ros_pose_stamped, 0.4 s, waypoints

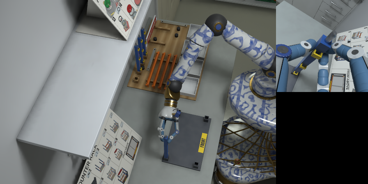R 471 419 227, -5 92 -40, 100 5 0, 9, tips 0 -19 147, 7 7 144, -6 7 143. Base. Camera 287 1074 1684, 21 -50 -84, -96 -28 -8
pose: {position: {x: 0.4706, y: 0.4191, z: 0.2270}, orientation: {x: -0.576, y: -0.606, z: -0.379, w: 0.397}}
gripper: {position: 0.0094}
thumb: {thumb_x: 0.0000, thumb_y: -0.0189, thumb_z: 0.1468}
index: {index_x: 0.0073, index_y: 0.0067, index_z: 0.1438}
middle: {middle_x: -0.0064, middle_y: 0.0068, middle_z: 0.1434}
base: {forward: 0.0000, left: 0.0000, turn_left: 0.000}

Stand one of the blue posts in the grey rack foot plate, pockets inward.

pose: {position: {x: 0.4706, y: 0.4187, z: 0.2267}, orientation: {x: -0.576, y: -0.606, z: -0.379, w: 0.397}}
gripper: {position: 0.0106}
thumb: {thumb_x: 0.0000, thumb_y: -0.0199, thumb_z: 0.1468}
index: {index_x: 0.0081, index_y: 0.0072, index_z: 0.1438}
middle: {middle_x: -0.0074, middle_y: 0.0071, middle_z: 0.1433}
base: {forward: 0.0001, left: 0.0000, turn_left: 0.000}
